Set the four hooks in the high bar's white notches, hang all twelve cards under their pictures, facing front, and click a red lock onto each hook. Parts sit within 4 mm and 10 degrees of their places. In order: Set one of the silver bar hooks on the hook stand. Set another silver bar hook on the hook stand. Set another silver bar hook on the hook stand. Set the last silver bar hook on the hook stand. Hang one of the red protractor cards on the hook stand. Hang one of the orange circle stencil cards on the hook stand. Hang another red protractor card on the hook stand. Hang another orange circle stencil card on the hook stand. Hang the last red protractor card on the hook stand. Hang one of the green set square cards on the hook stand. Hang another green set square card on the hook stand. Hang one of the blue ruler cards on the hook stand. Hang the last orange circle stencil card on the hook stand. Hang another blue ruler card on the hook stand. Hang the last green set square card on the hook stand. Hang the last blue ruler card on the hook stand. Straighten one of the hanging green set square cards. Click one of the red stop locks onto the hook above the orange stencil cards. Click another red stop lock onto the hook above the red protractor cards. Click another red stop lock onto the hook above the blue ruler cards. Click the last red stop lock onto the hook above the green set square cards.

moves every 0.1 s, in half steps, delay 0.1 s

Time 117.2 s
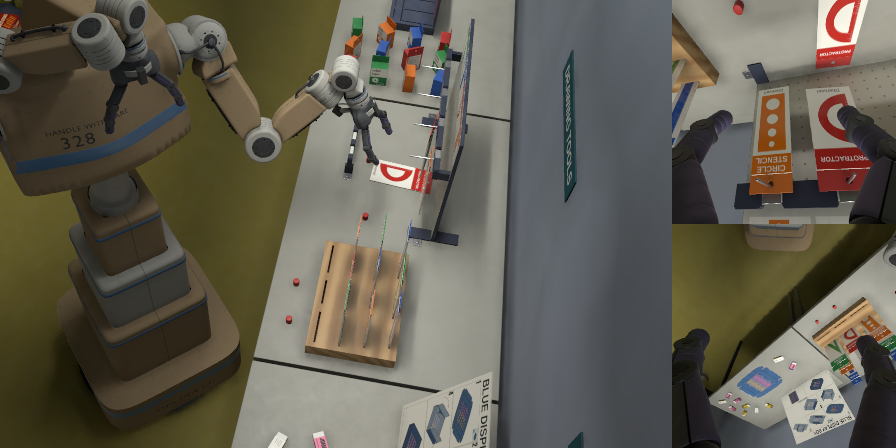C555 R423784513505600492584500554126t500426646i500574647e364746506 L552877580545588483534501594093t500556646i500446647e476866571

L478594562511492538500
L490588561511492536500
L500582561512492534500
L509570554510492530500
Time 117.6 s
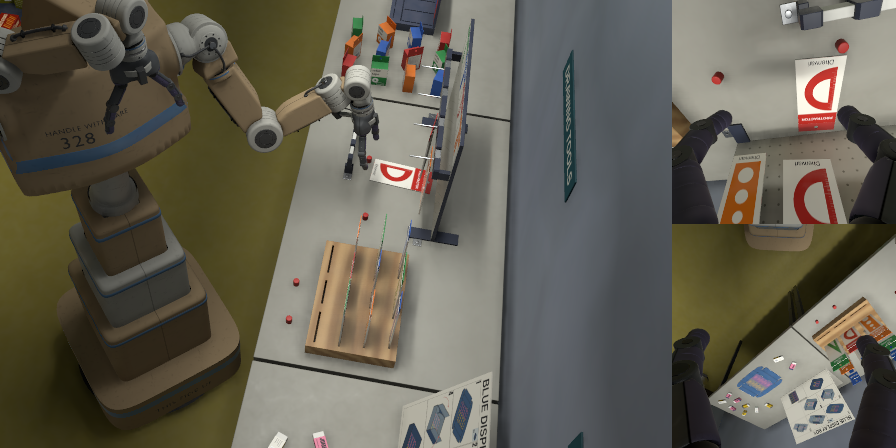C555 R423784513505600492584500554126t500426646i500574647e364746506 L548897593521597492529501596094t500556646i500445647e476869583

L513550540507494523500
L511528524504496513500
L511512511503498506500
L509504505
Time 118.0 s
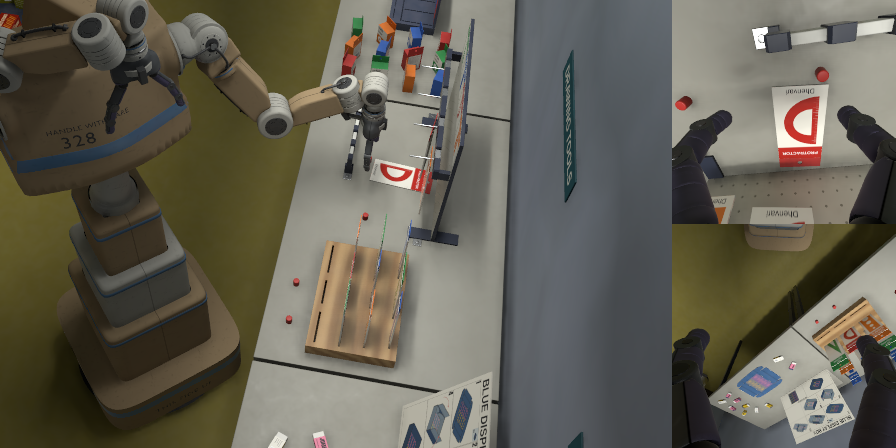C555 R424784513505600492584500554126t500426646i500574647e364746506 L550908600506600497525501597094t500556646i500445647e481866592

L510500503
L510502503500500500500
L510502503502498502500
L510500503
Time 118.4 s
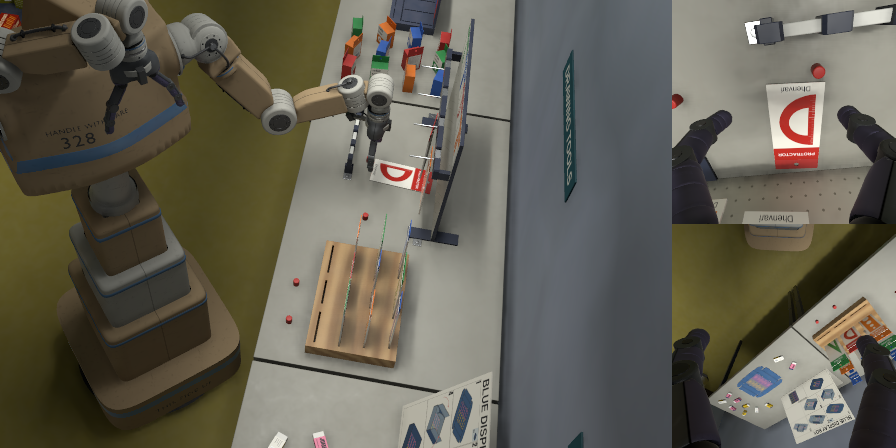C555 R423784513505600492584500554126t500426646i500574647e364746506 L553909601505600498525501597094t500556646i500445647e484864594

L510500503500500502500
L510500503500500502500
L510502503
L510500503502498502500
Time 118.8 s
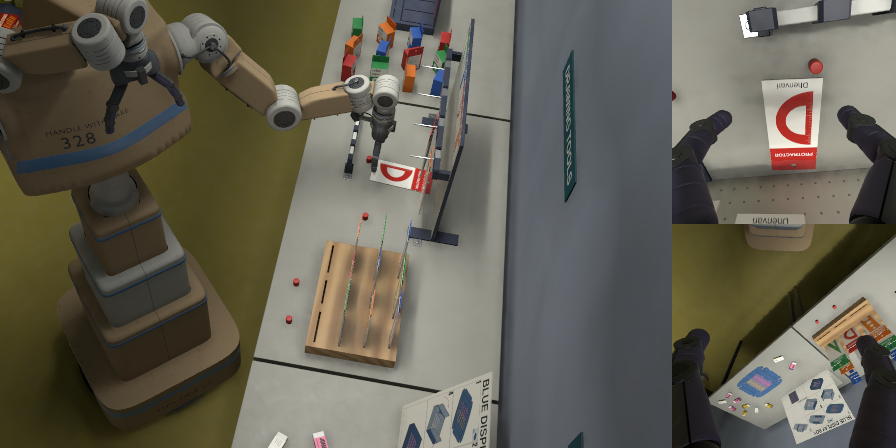C555 R423784513505600492584500554126t500426646i500574647e364746506 L556910602503600499524500597094t500556646i500445647e487862596

L508502503
L508500503
L508502503500500502500
L508500503
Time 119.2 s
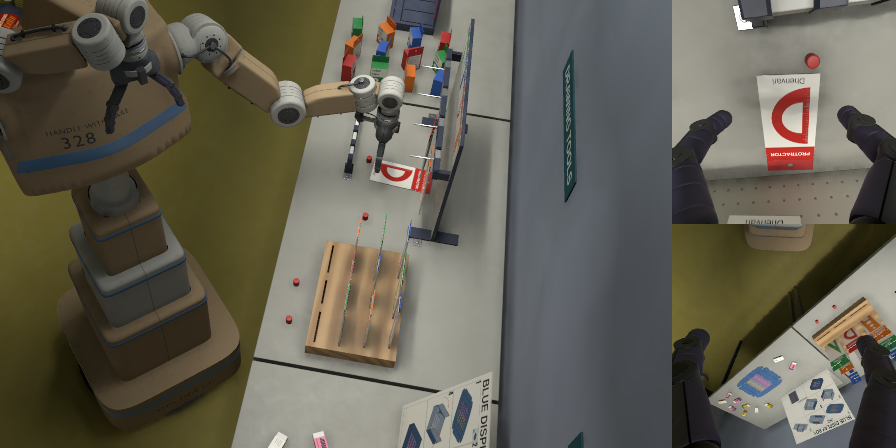C555 R423784513505600492584500554126t500426646i500574647e364746506 L558911602501600499523500597094t500556646i500445647e490860597

L506498503
L502498500500500500500
hold
hold
